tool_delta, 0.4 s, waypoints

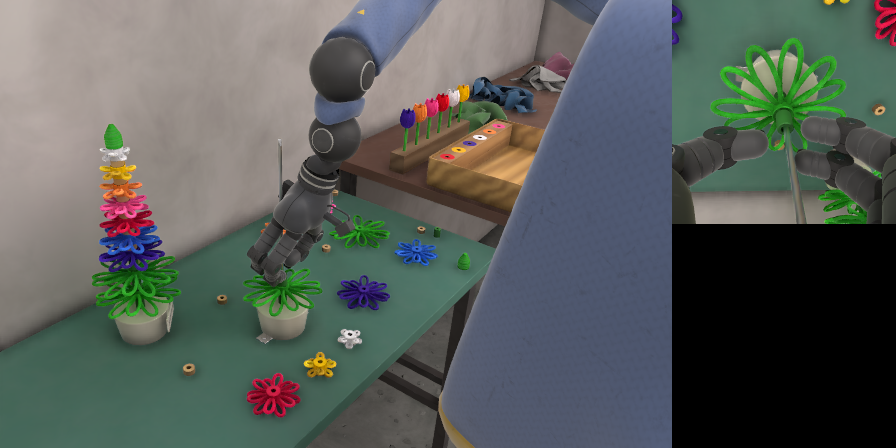R -78 558 834, -33 94 7, -53 -12 -84, 23, tips 0 -24 158, 15 23 160, -15 20 159. Camera 674, 1 49 87, 100 -3 0

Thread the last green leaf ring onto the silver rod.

R508500494500500500499t500500500i500500500m500502501
